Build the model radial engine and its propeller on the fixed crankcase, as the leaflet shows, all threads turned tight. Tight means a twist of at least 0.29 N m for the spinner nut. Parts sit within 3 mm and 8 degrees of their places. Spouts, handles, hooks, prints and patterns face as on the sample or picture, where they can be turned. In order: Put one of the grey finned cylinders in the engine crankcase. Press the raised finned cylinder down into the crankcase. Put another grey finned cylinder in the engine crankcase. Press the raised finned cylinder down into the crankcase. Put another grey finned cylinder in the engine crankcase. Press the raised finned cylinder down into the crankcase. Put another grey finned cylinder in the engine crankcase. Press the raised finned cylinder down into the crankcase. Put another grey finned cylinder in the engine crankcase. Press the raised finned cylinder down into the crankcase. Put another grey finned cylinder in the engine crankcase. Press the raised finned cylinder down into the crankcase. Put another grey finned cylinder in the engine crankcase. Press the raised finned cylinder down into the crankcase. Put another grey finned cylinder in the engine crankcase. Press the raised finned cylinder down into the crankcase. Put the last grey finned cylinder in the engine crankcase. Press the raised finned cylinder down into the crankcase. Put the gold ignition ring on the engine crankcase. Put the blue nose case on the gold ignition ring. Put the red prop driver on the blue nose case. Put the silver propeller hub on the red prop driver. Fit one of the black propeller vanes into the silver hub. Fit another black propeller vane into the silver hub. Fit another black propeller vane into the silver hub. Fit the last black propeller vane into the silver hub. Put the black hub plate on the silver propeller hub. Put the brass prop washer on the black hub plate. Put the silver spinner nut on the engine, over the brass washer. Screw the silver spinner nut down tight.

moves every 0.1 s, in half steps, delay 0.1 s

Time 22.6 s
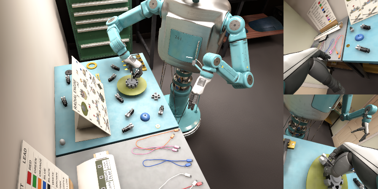C547 R491724506501600500592499462018t515529624i521563625m503563625e455682581 L569709439500600500549500587096t515512623i521394624m504394625e641702470

R498504502504500500500
R500504498504500498500
R502504496506500497500
R502504498508500497500
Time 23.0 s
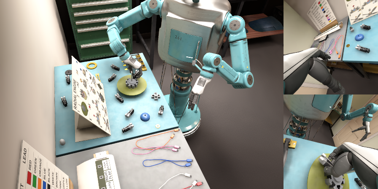C547 R491725506501600502593500462018t515530624i521563625m503563625e456682581 L569709439500600500549500587096t515512623i521394624m504394625e641702470

R500504498508500497500
R498506500508500497500
R498508500506500497500t501525491i499483494m501491497
R498508500
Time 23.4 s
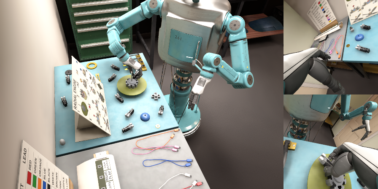C547 R491725506504600507592499462018t516529624i521563625m503562624e456683578 L569709439500600500549500587096t515512623i521394624m504394625e641702470

hold
R498508502502500500500
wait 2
Rt500513496i500492497m500496499
R498506502t501500500i500499500m500499500
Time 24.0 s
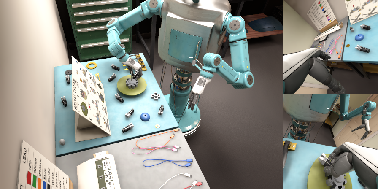C547 R491725506505600508592499462018t515529624i521562625m504562624e456683577 L569709439500600500549500587096t515512623i521394624m504394625e641702470

Rt500499500i500501500m500501500
Rt500499500i500502500m500502500
Rt500499500i500502500m500503501
Rt500498500i500503500m500504501
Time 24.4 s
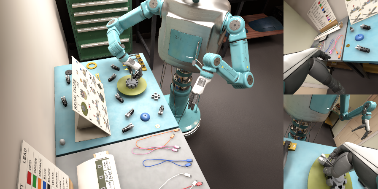C547 R491725506505600509592499462022t515526624i521564625m504563623e456683577 L569709439500600500549500587096t515512623i521394624m504394625e641702470

R500504500t500492500i500509500m500511502
Rt500488500i500514500m500518502
Rt500489500i500512500m500517501
Rm500508500
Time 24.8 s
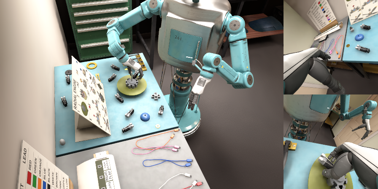C547 R491726506505599509592499462043t515518624i521575625m504576625e456684577 L569709439500600500549500587096t515512623i521394624m504394625e641702470

Ri500503500
Rt500499500m500499500
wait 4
R500498500
hold
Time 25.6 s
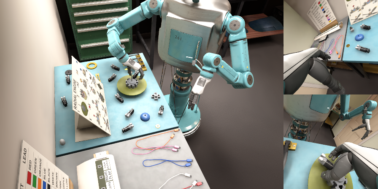C547 R491726506504599509592499462052t515513624i521580625m504581625e456683577 L569709439500600500549500587096t515512623i521394624m504394625e641702470

R500496500
hold
R500488500
R500470500
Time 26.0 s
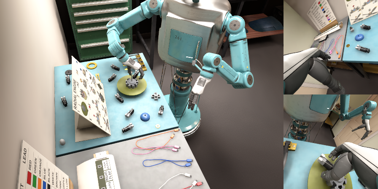C547 R491725506504599509592499462052t515513624i521580625m504581625e456683577 L569709439500600500549500587096t515512623i521394624m504394625e641702470

R502462496498500500500
R507466493494500499500
R513478485486502501500
R520492476478504502500
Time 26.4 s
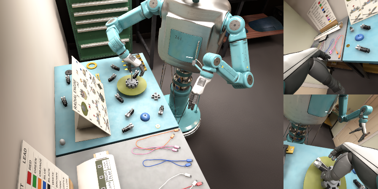C547 R492718504504600506592498462052t515513624i521580625m504581625e455681576 L569709439500600500549500587096t515512623i521394624m504394625e641702470

R523502474478504502500
R520508480480502502500
R513516487486502501500
R507522493
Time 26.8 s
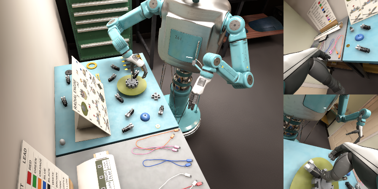C547 R496718499503600491592494460052t515513624i521580625m504581625e456683578 L569709439500600500549500587096t515512623i521394624m504394625e641702470

R502524496
R500526498t500501500
R500526498
Rt500503500
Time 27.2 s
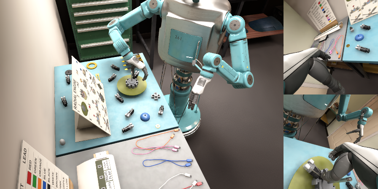C547 R496722498502599489591493460053t516512624i521580625m504581625e457685579 L569709439500600500549500587096t515512623i521394624m504394625e641702470

hold
Rt499502500
Rt498502500
R500508500t498503500
R500514500
R500520500t498503500
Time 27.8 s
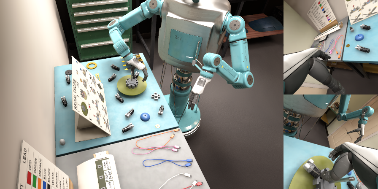C547 R496723498502599489591494460053t516513624i521580625m504581625e457685579 L569709439500600500549500587096t515512623i521394624m504394625e641702470

R500522500
R498522500t497502500
R498524500
hold
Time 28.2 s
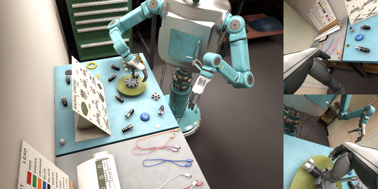C547 R496725498502599489591494460051t516514624i521580625m504581625e458686579 L569709439500600500549500587096t515512623i521394624m504394625e641702470

hold
R498504500t499503501i500497500m500497500
R496486504t499504501i500495500m500495500
R487476515t500504500i500495500m500495500
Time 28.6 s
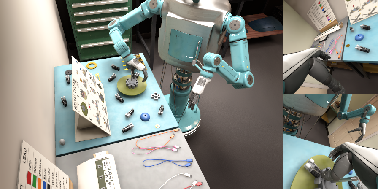C547 R496725499501599490591495459050t515515624i521580625m504580625e458686579 L569709439500600500549500587096t515512623i521394624m504394625e641702470

R475472532t500505500i500495500m500495500
R453480552500508498500t501505499m500499500
R431486566502520498500t501516497i500490498m500495499
R417492568502534500500t500503500i500497500m500499500
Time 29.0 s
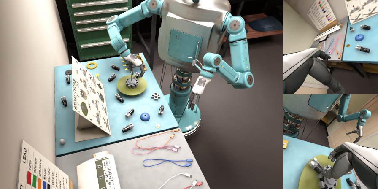C547 R490720505502599489590493458038t515521624i521573625m504574625e455680587 L569709439500600500549500587096t515512623i521394624m504394625e641702470

R411494566502548500500t500497500i500501500m500499500
R412496558502560500500t500492501
R413498548504566500500
R412500538504568500500e506360517
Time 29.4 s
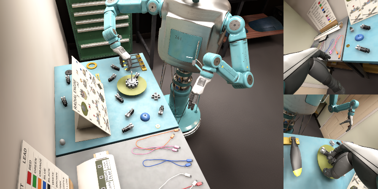C547 R472718519499600490571494430034t515523624i521571625m504572625e453655607 L569709439500600500549500587096t515512623i521394624m504394625e641702470

R406502533504572500500e513396509
R403502529502572498500e512422499
R403502523502572498500e507430485
R402502517502572498500e500430456
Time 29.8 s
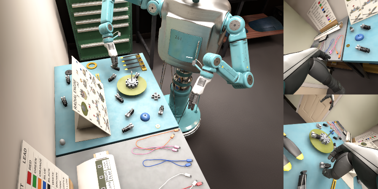C547 R453719526497600494527495404036t515521624i521572625m504572625e455631609 L569709439500600500549500587096t515512623i521394624m504394625e641702470

R403504511502572498500
R403504503502570498500
R404504493502570498500
R403506487502570498500
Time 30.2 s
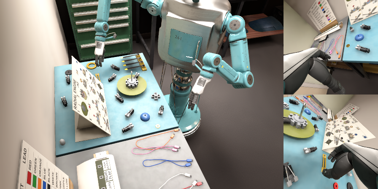C547 R432719529497600498475497403036t515521624i521572625m504572625e454616595 L569709439500600500549500587096t515512623i521394624m504394625e641702470

R403508483502570498500
R404508479500570498500
R404508473500570500500e515510369
R401510462500564500500e514534371
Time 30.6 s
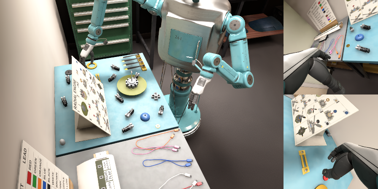C547 R411721525499600501430500428036t515521624i521572625m504572625e454612569 L569709439500600500549500587096t515512623i521394624m504394625e641702470

R400512454498554498500
R404516449498538498500
R415518448500524500500
R438518458502514502500
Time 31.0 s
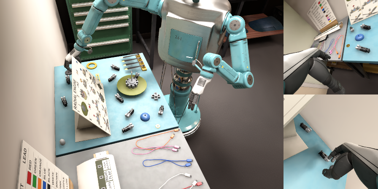C547 R391723516501600500408501460036t515521624i521572625m504572625e455622549 L569709439500600500549500587096t515512623i521394624m504394625e641702470

R461518470e485558505
R479510488e484534519
R486502501e491516511
R494498501
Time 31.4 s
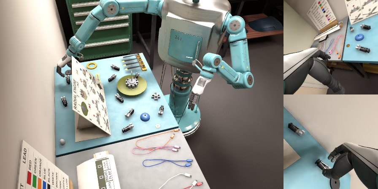C547 R382727509500600501406501465036t515521624i521572625m504572625e453635547 L569709439500600500549500587096t515512623i521394624m504394625e641702470

hold
hold
R500504502e494502516
Re490504525
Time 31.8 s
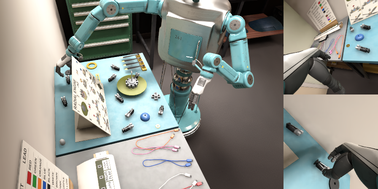C547 R381727509500600500406500466036t515521624i521572625m504572625e453635547 L569709439500600500549500587096t515512623i521394624m504394625e641702470

hold
hold
hold
hold
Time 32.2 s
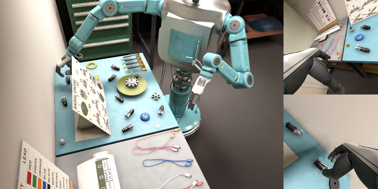C547 R381727509500600500406500466036t515521624i521572625m504572625e452636550 L569709439500600500549500587096t515512623i521394624m504394625e640702470

R500500500
R500496500
R500480500
R500460500
R500434500
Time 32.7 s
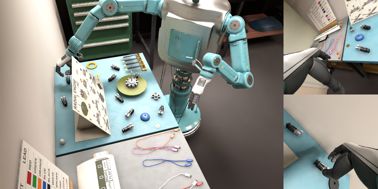C547 R381726509500600500406500466036t515521624i521572625m504572625e452634550 L569709439500600500549500587096t515512623i521394624m504394625e640702470

R500414500e501444536
R500398500e503440551
R500392500e506444545
R500400500e511450533
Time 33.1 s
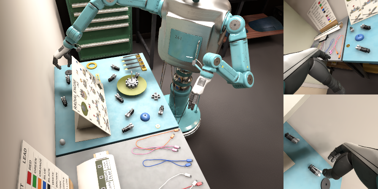C547 R381708509500600500406500466036t515521624i521572625m504572625e452623557 L569709439500600500549500587096t515512623i521394624m504394625e641702470

R500410500
R500434502
R500458500
R500482498
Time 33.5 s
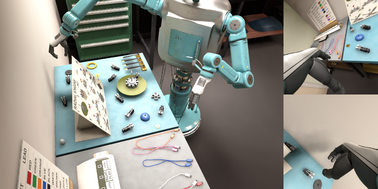C547 R381690509500600500406500466036t515521624i521572625m504572625e454614563 L569709439500600500549500587096t515512623i521394624m504394625e641702470

R500494498
hold
R500500500
hold
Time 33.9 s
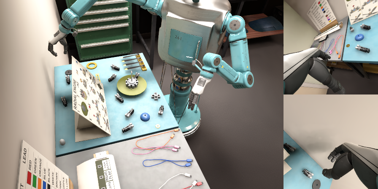C547 R381687509500600500406500466036t515521624i521572625m504572625e454613564 L569709439500600500549500587096t515512623i521394624m504394625e641702470

R500500502
R497496512500502500500
R493490527500504500500
R490484545502506500500
R488482563504506498500e497496552
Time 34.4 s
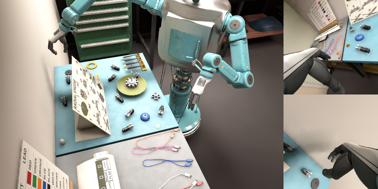C547 R380686513500600500405500467036t515521624i521572625m504572625e454613566 L569709439500600500549500587096t515512623i521394624m504394625e641702470

R489482575504508498500e496500566
R492484586504510496500e497502574
R495488592504508496500e499506578
R501496593505508494500e500518584
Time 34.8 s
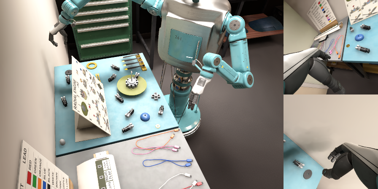C547 R378682530502600503404502473036t515521624i521572625m504572625e454612578 L569709439500600500549500587096t515512623i521394624m504394625e641702470

R508508585505508492500e502530585
R515516572505506492500e500542580
R521524558503502494500e501552574
R524528538501500494500e500562562
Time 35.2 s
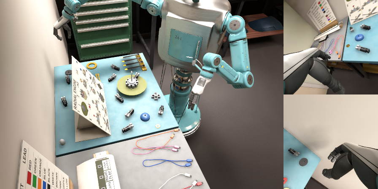C547 R380684547506600506403507478036t515521624i521572625m504572625e454618596 L569709439500600500549500587096t515512623i521394624m504394625e641702470

R527530517500498496500e499570550
R526526496500494498500e497572534
R526520480498492500500e496576522
R525514466498492502500e493572505
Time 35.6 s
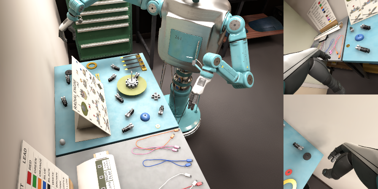C547 R386690549508600505404509475036t515521624i521572625m504572625e454632608 L569709439500600500549500587096t515512623i521394624m504394625e641702470

R522506454498492504500e493566493 Le496506498
R523500450497492506500e491560485 Le496504502
R519490452495494506500e495550485
R517484451495494508500
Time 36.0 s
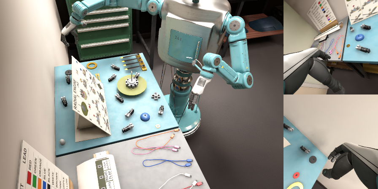C547 R391691540505600503405506469036t515521624i521572625m504572625e452647607 L569709439500600500549500587096t515512623i521394624m504394625e640702470

R514486459497494506500
R509488467497496506500
R506490478498498504500
hold
